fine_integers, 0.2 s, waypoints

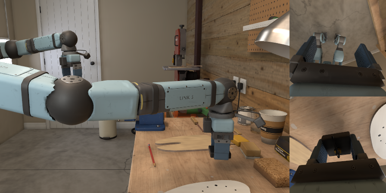R 651 -771 52, 0 0 -100, -79 -61 0, 55. L 591 -40 216, 2 -1 -100, -1 -100 1, 94. Camera 32 -1099 341, 69 70 -19, 72 -70 -1
65105,-77054,5161,28175,-13866,14,5474,59097,-3973,21586,31320,-179,341,9400

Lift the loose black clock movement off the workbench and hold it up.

65288,-74902,10085,28421,-13359,25,4481,59691,-7407,21269,30383,-1347,2579,9400
